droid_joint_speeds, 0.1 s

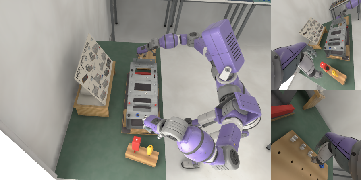R joints 84 71 -67 76 56 -43 10, 566 -540 38, 0 -34 -94, 100 1 -1, 15, tips 15 25 124, 15 68 125, 7 43 74, -10 40 66. L joints 137 66 -70 79 110 -95 -26, 498 353 393, 0 0 -100, -68 73 0, 60, tips 15 -9 124, 24 -84 125, 6 -84 125, -10 -40 66. Torso joints 404. Base. Camera 580 769 1211, 1 -62 -78, -100 -5 3

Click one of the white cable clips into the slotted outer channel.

[-0.06, -0.06, -0.02, -0.03, -0.20, 0.00, 0.21, 0.84, 0.000, 0.000, 0.000, 0.000, 0.000, 0.000, 0.000, 0.000, 0.000, 0.000, 0.000, 0.000, 0.00, 0.00, 0.00, 0.00, 0.00, 0.00, 0.00, 0.37, 0.000, 0.000, 0.000, 0.000, 0.000, 0.000, 0.000, 0.000, 0.000, 0.000, 0.000, 0.000, 0.000, 0.000, 0.000, 0.00]
